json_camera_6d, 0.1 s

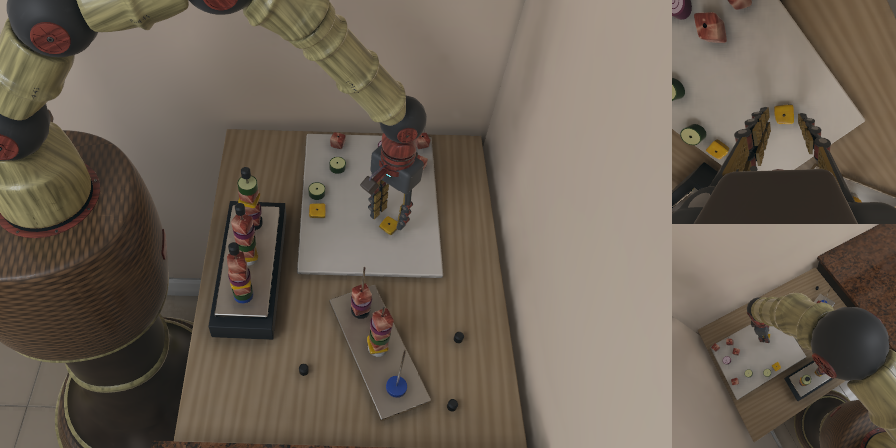R 114 -21 1348, -1 58 81, 76 54 -37, 47. Base. Camera 1138, 1 -58 -81
{"arm": {"position": [0.114, -0.021, 1.348], "rotation": [0.654, -0.612, 0.446, 0.757, 0.536, -0.374], "gripper": 0.047}, "base": [0.000, 0.000, 0.000]}

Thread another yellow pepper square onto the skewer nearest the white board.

{"arm": {"position": [0.115, -0.010, 1.364], "rotation": [0.654, -0.610, 0.447, 0.757, 0.536, -0.374], "gripper": 0.032}, "base": [0.000, 0.000, 0.000]}
